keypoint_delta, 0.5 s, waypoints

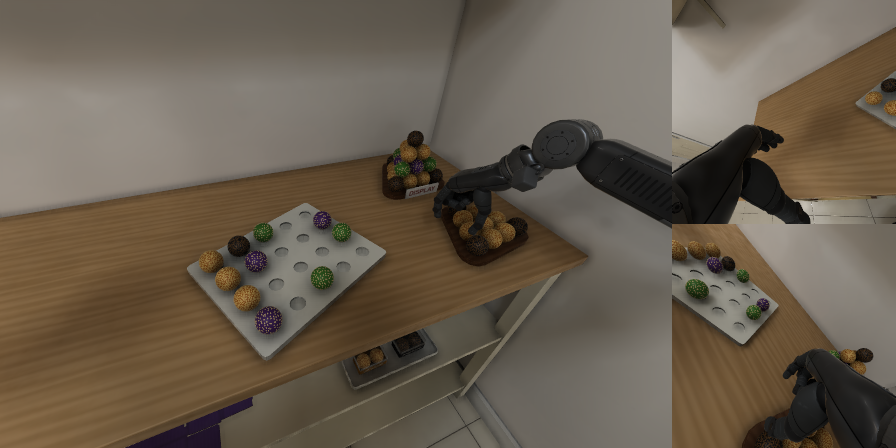R 257 358 459, 0 100 1, -74 0 68, 40, tips 15 9 125, 15 84 125, 6 43 74, -10 39 64, -22 39 57. L -340 208 97, 0 100 0, 68 0 -73, 96, tips 15 12 123, 21 -106 124, 4 -106 125, -13 -107 122, -28 -104 102. Base. Head -15 33. Camera 451, 2 63 77, 100 -3 0

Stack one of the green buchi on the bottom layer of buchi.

R310512524475499478527500520t500499500i500500500m500501499r500500501l501500502 L499501501500499500500499500 B500500500 E500500
